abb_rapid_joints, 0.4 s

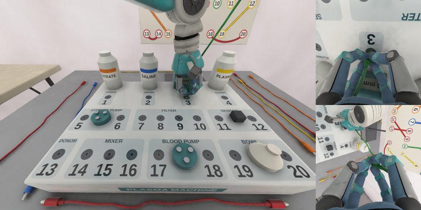R joints 147 62 -104 138 -85 66 -32, 359 -137 1177, 62 1 -78, 55 -71 43, 3, tips 0 -2 123, 13 0 123, 0 14 122, -6 0 127. L joints 88 9 -89 67 -87 62 -152, 451 -98 861, 2 -21 -98, -69 70 -16, 6, tips 0 9 120, 9 0 120, 0 -10 120, -10 0 121. Torso joints 452. Base. Head 0 41. Camera 160 0 1053, 75 0 -66, 0 -100 0
T_ROB_R: MoveAbsJ [147.0,62.0,-104.2,138.2,-85.1,66.3,-31.7], vmax, fine, tool0;
T_ROB_R: g_MoveTo 3.1;
T_ROB_R: Set_thumb [0.0,-2.2,123.2];
T_ROB_R: Set_index [13.2,0.0,122.6];
T_ROB_R: Set_middle [0.0,14.3,122.4];
T_ROB_R: Set_ring [-5.8,0.0,127.4];
T_ROB_L: MoveAbsJ [88.1,8.6,-88.7,67.1,-86.8,61.8,-151.8], vmax, fine, tool0;
T_ROB_L: g_MoveTo 5.7;
T_ROB_L: Set_thumb [0.0,9.4,120.1];
T_ROB_L: Set_index [9.5,0.0,120.2];
T_ROB_L: Set_middle [0.0,-9.7,120.2];
T_ROB_L: Set_ring [-9.6,0.0,120.5];
Set_torso [451.6];
Set_base [0.0,0.0,0.0];
Set_head [0.1,41.0];

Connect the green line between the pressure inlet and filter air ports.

T_ROB_R: MoveAbsJ [146.9,62.1,-104.3,138.0,-85.2,66.3,-31.9], vmax, fine, tool0;
T_ROB_R: g_MoveTo 0.0;
T_ROB_R: Set_thumb [0.0,12.8,113.5];
T_ROB_R: Set_index [-6.8,4.0,109.6];
T_ROB_R: Set_middle [-4.0,-3.7,111.4];
T_ROB_R: Set_ring [23.2,0.0,108.4];
T_ROB_L: MoveAbsJ [86.7,7.4,-89.5,65.1,-87.4,60.8,-152.8], vmax, fine, tool0;
T_ROB_L: g_MoveTo 0.0;
T_ROB_L: Set_thumb [0.0,-20.7,92.0];
T_ROB_L: Set_index [-30.0,0.0,72.7];
T_ROB_L: Set_middle [0.0,30.0,73.5];
T_ROB_L: Set_ring [30.4,0.0,70.5];
Set_base [-0.2,0.0,0.0];
